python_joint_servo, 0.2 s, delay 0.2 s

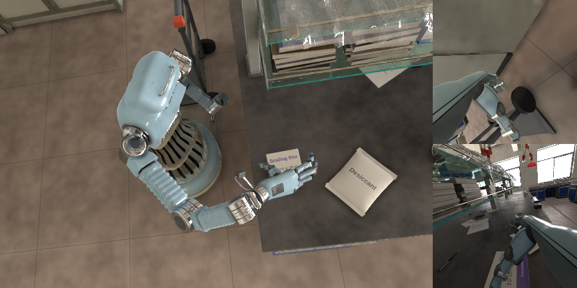R joints 86 41 -7 79 89 -85 33, 649 -11 1049, -44 61 -65, 81 58 0, 108, tips 16 9 119, 25 170 118, 7 170 118, -12 171 113, -28 165 94. L joints -14 12 -7 74 -22 -65 52, 59 362 266, -82 -3 -57, -38 -72 58, 108, tips 16 -23 126, 25 -155 127, 7 -155 127, -11 -156 122, -28 -156 103. Torso joints 182. Camera 751 -340 2201, -27 23 -93, 88 46 -14
right.servo_j([1.505, 0.716, -0.123, 1.373, 1.558, -1.477, 0.576])
right.gripper.move(0.108)
right.move_thumb(0.016, 0.009, 0.119)
right.move_index(0.025, 0.170, 0.118)
right.move_middle(0.007, 0.170, 0.118)
right.move_ring(-0.012, 0.171, 0.113)
right.move_little(-0.028, 0.165, 0.094)
left.servo_j([-0.243, 0.214, -0.120, 1.297, -0.389, -1.129, 0.909])
left.gripper.move(0.108)
left.move_thumb(0.016, -0.023, 0.126)
left.move_index(0.025, -0.155, 0.127)
left.move_middle(0.007, -0.155, 0.127)
left.move_ring(-0.011, -0.156, 0.122)
left.move_little(-0.028, -0.156, 0.103)
torso.move(0.182)

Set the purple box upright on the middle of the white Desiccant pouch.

right.servo_j([1.645, 0.755, -0.111, 1.377, 1.574, -1.529, 0.652])
right.move_ring(-0.011, 0.171, 0.113)
right.move_little(-0.029, 0.167, 0.090)
left.servo_j([-0.248, 0.201, -0.092, 1.361, -0.403, -1.124, 0.896])
torso.move(0.140)
